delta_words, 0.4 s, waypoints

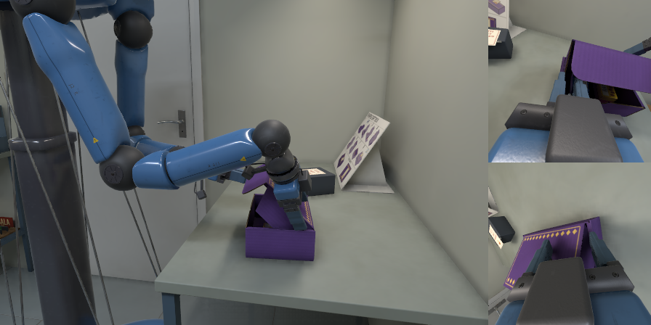R 132 300 737, 35 85 40, -17 48 -86, 74. L 21 280 940, 96 25 -12, -11 -4 -99, 20. Base. Camera 412, 0 24 97, 100 0 0

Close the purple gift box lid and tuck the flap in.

R down 13 away 7 tipnear 11 ccw 1 tipleft 3 open 1 L left 57 down 13 near 36 tipaway 5 cw 16 tipleft 8 close 20 B500500500
